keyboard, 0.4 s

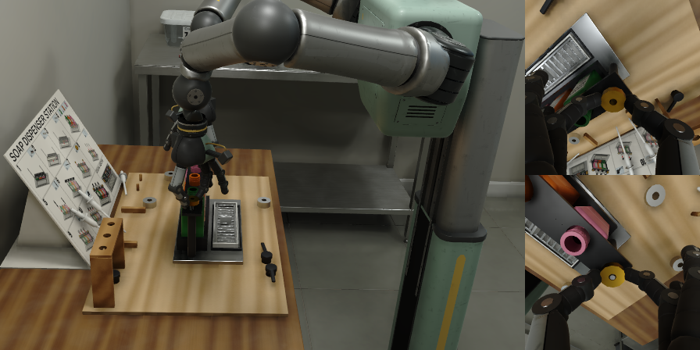R -128 606 1376, -1 100 0, -80 -1 60, 22, tips 0 -21 144, 23 82 144, 0 19 146, -23 77 145. L -113 599 1127, 1 100 1, -61 1 -79, 22, tips 0 22 144, 23 -78 145, 0 -18 146, -23 -78 145. Base. Camera 764, 3 43 90, 100 -6 0

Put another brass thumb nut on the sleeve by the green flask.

R> x15 L> f6 x15
